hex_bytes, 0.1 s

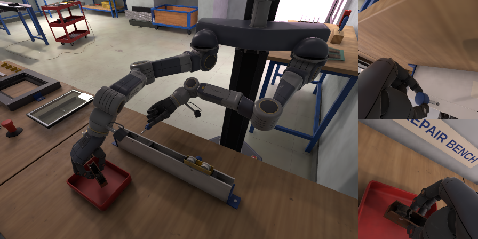R -278 504 350, 0 100 0, -77 0 -64, 17, tips 15 30 124, 25 61 126, 7 62 125, -10 42 56, -22 41 51. L -128 494 547, -55 -4 -84, 61 -71 -37, 7, tips 15 -32 124, 16 -63 125, 7 -45 63, -10 -43 56, -22 -42 51. Base. Camera 575, -2 65 76, 100 2 0

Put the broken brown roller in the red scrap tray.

8007F3855800800800FA0800800800800800800800800800800800800800800800800800800800800800FFF800800800800800800800800800800800800800800800800800800
